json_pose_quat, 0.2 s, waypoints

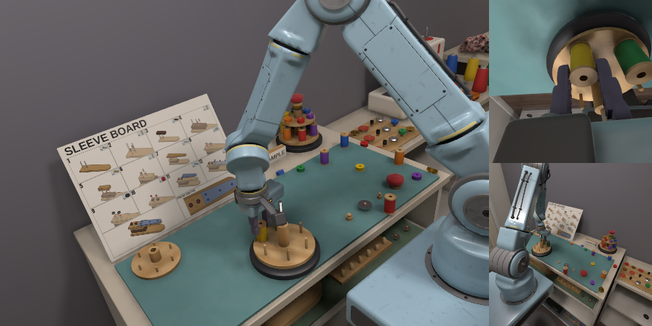R 418 230 81, 1 0 -100, 14 -99 0, 26. Camera -135 595 645, 72 -47 -51, -60 -79 -12
{"arm": {"position": [0.418, 0.230, 0.081], "rotation": [0.001, 0.998, 0.068, 0.004], "gripper": 0.026}}

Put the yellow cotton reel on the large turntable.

{"arm": {"gripper": 0.041}}
